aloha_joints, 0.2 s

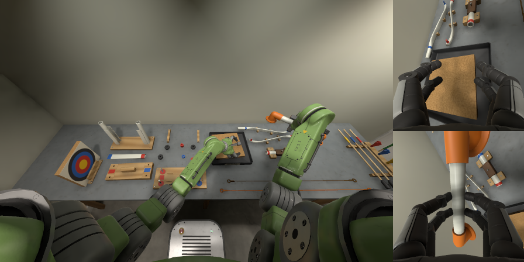R joints 31 -10 69 67 143 101 -24, 557 -515 331, 52 -43 -74, -57 47 -67, 18, tips 18 -17 146, 18 17 145, -18 17 145, -18 -17 146. L joints -37 10 25 61 37 -60 44, 546 -241 129, 38 -64 -67, -91 -11 -41, 66, tips 18 42 146, 18 -40 146, -18 -41 146, -18 41 146. Torso joints 825. Base. Head 0 52. Camera 110 -3 845, 62 0 -78, 0 -100 0
[-0.645, 0.168, 0.435, 1.062, 0.649, -1.054, 0.771, 0.52, 0.018, 0.042, 0.146, 0.018, -0.040, 0.146, -0.018, -0.041, 0.146, -0.018, 0.041, 0.146, 0.543, -0.176, 1.200, 1.175, 2.496, 1.762, -0.422, 0.14, 0.018, -0.017, 0.146, 0.018, 0.017, 0.145, -0.018, 0.017, 0.145, -0.018, -0.017, 0.146, 0.825, 0.000, 0.000, 0.000, 0.000, 0.900]

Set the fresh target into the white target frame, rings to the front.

[-0.609, -0.044, 0.577, 1.265, 0.612, -1.169, 0.981, 0.45, 0.018, 0.037, 0.146, 0.018, -0.036, 0.146, -0.018, -0.036, 0.146, -0.018, 0.036, 0.146, 0.542, -0.174, 1.199, 1.173, 2.495, 1.762, -0.421, 0.02, 0.018, 0.020, 0.123, 0.018, -0.033, 0.104, -0.018, -0.033, 0.104, -0.018, 0.033, 0.109, 0.825, 0.000, 0.000, 0.000, 0.001, 0.899]
